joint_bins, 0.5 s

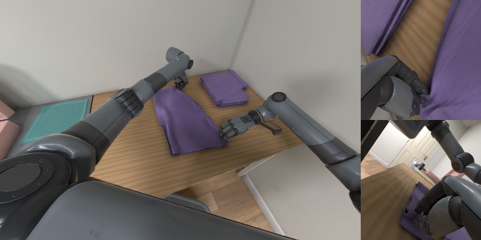R joints 36 55 -37 96 130 -86 -85, 442 -118 30, -24 43 -87, -45 75 49, 0, tips 17 46 120, 24 57 125, 6 56 124, -13 52 122. L joints 65 24 -41 48 51 -74 -41, 753 196 32, 7 48 -87, -48 78 40, 0, tips 15 -43 121, 24 -57 125, 6 -57 124, -13 -50 121. Torso joints 552. Base. Head 14 52. Camera 123 18 520, 60 15 -79, 24 -97 0

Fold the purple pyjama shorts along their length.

128 127 128 128 127 128 128 39 124 91 143 130 154 137 128 147 132 126 143 128 129 129 129 129 128 126 128 36 124 166 144 130 100 136 128 109 132 126 114 129 128 128 128 128 128 128
